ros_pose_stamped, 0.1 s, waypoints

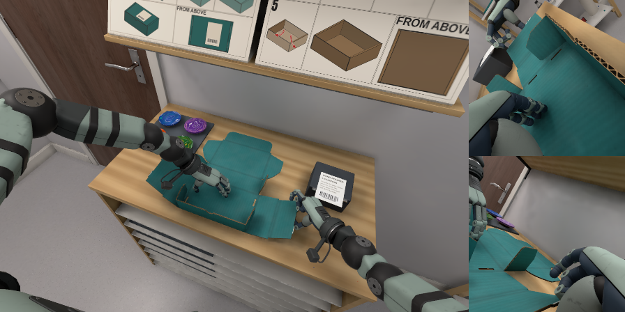R 517 -176 49, 20 58 -79, 77 41 49, 32, tips 15 9 92, 13 70 92, 5 37 62, -8 34 55. L 507 74 13, 3 -2 -100, -22 98 -2, 81, tips 13 6 103, 18 -89 104, 4 -91 105, -11 -90 102. Base. Camera 153 -125 645, 62 22 -75, 36 -93 2
right_pose: {position: {x: 0.5171, y: -0.1757, z: 0.0491}, orientation: {x: -0.439, y: -0.838, z: -0.318, w: 0.050}}
right_gripper: {position: 0.0324}
right_thumb: {thumb_x: 0.0151, thumb_y: 0.0086, thumb_z: 0.0921}
right_index: {index_x: 0.0127, index_y: 0.0703, index_z: 0.0922}
right_middle: {middle_x: 0.0054, middle_y: 0.0370, middle_z: 0.0620}
right_ring: {ring_x: -0.0081, ring_y: 0.0339, ring_z: 0.0551}
left_pose: {position: {x: 0.5066, y: 0.0740, z: 0.0132}, orientation: {x: -0.109, y: 0.994, z: -0.009, w: 0.013}}
left_gripper: {position: 0.0806}
left_thumb: {thumb_x: 0.0134, thumb_y: 0.0059, thumb_z: 0.1025}
left_index: {index_x: 0.0175, index_y: -0.0889, index_z: 0.1043}
left_middle: {middle_x: 0.0035, middle_y: -0.0906, middle_z: 0.1053}
left_ring: {ring_x: -0.0107, ring_y: -0.0897, ring_z: 0.1018}
base: {forward: 0.0000, left: 0.0000, turn_left: 0.000}

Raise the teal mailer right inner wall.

right_pose: {position: {x: 0.5186, y: -0.1893, z: 0.0372}, orientation: {x: -0.441, y: -0.838, z: -0.318, w: 0.051}}
right_gripper: {position: 0.0317}
right_thumb: {thumb_x: 0.0158, thumb_y: 0.0095, thumb_z: 0.0921}
right_index: {index_x: 0.0127, index_y: 0.0704, index_z: 0.0922}
right_middle: {middle_x: 0.0054, middle_y: 0.0370, middle_z: 0.0621}
right_ring: {ring_x: -0.0081, ring_y: 0.0339, ring_z: 0.0552}
left_pose: {position: {x: 0.5044, y: 0.0754, z: 0.0009}, orientation: {x: -0.106, y: 0.994, z: 0.004, w: 0.006}}
left_thumb: {thumb_x: 0.0127, thumb_y: 0.0063, thumb_z: 0.1027}
left_index: {index_x: 0.0179, index_y: -0.0892, index_z: 0.1043}
left_middle: {middle_x: 0.0024, middle_y: -0.0956, middle_z: 0.1056}
left_ring: {ring_x: -0.0107, ring_y: -0.0899, ring_z: 0.1017}
base: {forward: -0.0001, left: 0.0000, turn_left: 0.000}
